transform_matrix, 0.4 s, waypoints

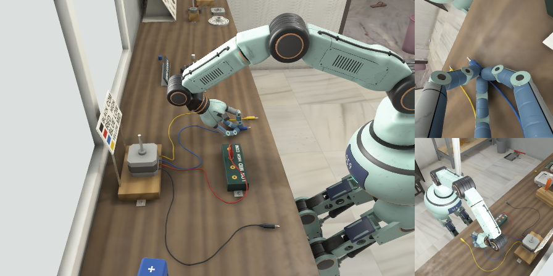R 416 -132 13, -74 -4 -67, 67 3 -74, 4, tips 0 -16 147, 7 1 142, -7 0 142. Base. Camera 595 759 723, -7 -77 -64, -100 9 0
matrix: -0.054 0.670 -0.741 0.416 0.999 0.034 -0.043 -0.132 -0.003 -0.742 -0.670 0.013; gripper: 0.004; thumb: 0.000 -0.016 0.147; index: 0.007 0.001 0.142; middle: -0.007 0.000 0.142
base: 0.000 0.000 0.000

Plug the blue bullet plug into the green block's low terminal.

matrix: -0.054 0.689 -0.723 0.420 0.999 0.032 -0.044 -0.129 -0.007 -0.724 -0.690 0.021; gripper: 0.002; thumb: 0.000 -0.015 0.147; index: -0.006 -0.001 0.135; middle: 0.006 -0.001 0.134
base: 0.000 0.000 -0.001
